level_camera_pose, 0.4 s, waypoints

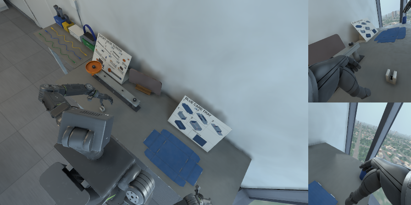R 441 1088 -63, 24 90 37, 86 -2 -51, 81, tips 12 -8 104, 18 87 105, 3 87 105, -10 88 102, -24 87 86. L -254 1149 581, 21 92 -34, -96 12 -26, 57, tips 12 -4 104, 17 -74 105, 4 -74 105, -10 -75 102, -23 -76 91. Base. Camera 1251, 10 87 47, 99 -12 0
R610772234524590537586498449081t500500500i500500500m500500500r500500500l500500500 L436787395521592466404512474057t500500500i500500500m500500500r500500500l500500500 B500500500

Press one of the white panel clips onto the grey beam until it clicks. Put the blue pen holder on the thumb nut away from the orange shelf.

R624775211533584543581499441081t500499500m500501500 L425790398533586461417506444057i500499500
